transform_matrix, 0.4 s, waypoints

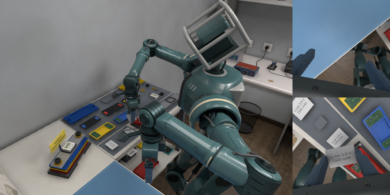R 401 -85 110, 1 0 -100, 38 -92 0, 59. L 274 370 259, 0 0 -100, 0 -100 0, 110. Base. Camera 254 886 849, 6 -84 -54, -100 -8 2
right matrix: 0.924 0.382 0.008 0.401 0.382 -0.924 0.002 -0.085 0.008 0.001 -1.000 0.110; gripper: 0.059
left matrix: 1.000 0.001 0.000 0.274 0.001 -1.000 -0.002 0.370 0.000 0.002 -1.000 0.259; gripper: 0.110
base: 0.000 0.000 0.000

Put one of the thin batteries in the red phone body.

right matrix: 0.982 -0.187 -0.002 0.349 -0.187 -0.982 0.003 -0.156 -0.002 -0.002 -1.000 0.110; gripper: 0.056
left matrix: 1.000 0.001 0.000 0.274 0.001 -1.000 -0.001 0.370 0.000 0.001 -1.000 0.260
